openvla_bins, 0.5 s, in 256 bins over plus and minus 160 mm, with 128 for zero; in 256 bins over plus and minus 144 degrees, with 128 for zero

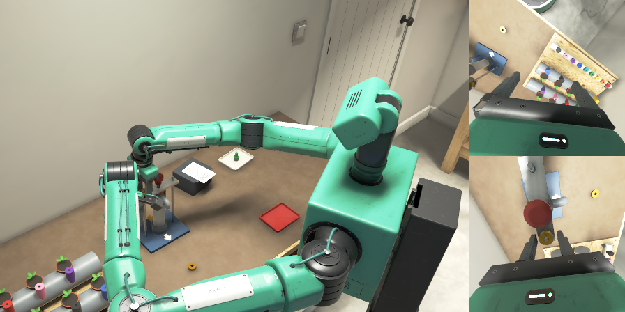R -295 114 1644, -7 79 61, 67 49 -56, 42. L -283 211 1323, -7 79 61, -41 54 -74, 110. Base. Camera 1346, 7 -79 -61

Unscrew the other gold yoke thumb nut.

128 129 129 128 128 128 0 128 128 128 128 128 128 255 128 128 128
